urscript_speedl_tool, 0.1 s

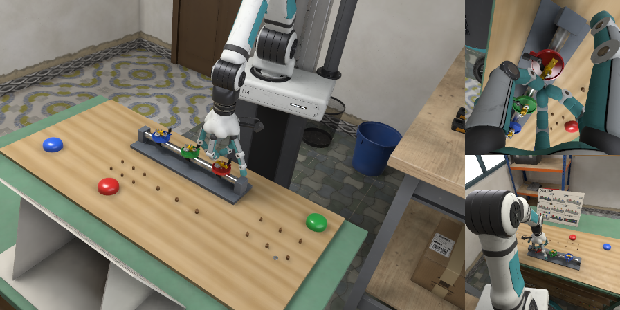R 45 705 964, 0 100 0, -89 0 -46, 7, tips 0 -10 132, 93 -31 143, 7 10 132, -7 9 132, -102 -33 139. Base. Camera 812, 7 58 81, 99 -12 0

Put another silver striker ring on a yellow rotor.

speedl(in_tool([0.000, -0.002, 0.040, 0.00, 0.00, 0.00]), a=5)
rq_move(255)
set_thumb([0.000, 0.000, 0.000])
set_index([0.000, 0.000, 0.000])
set_middle([0.000, 0.000, 0.000])
set_ring([0.000, 0.000, 0.000])
set_little([0.000, 0.000, 0.000])
set_base([0.000, 0.000, 0.00])
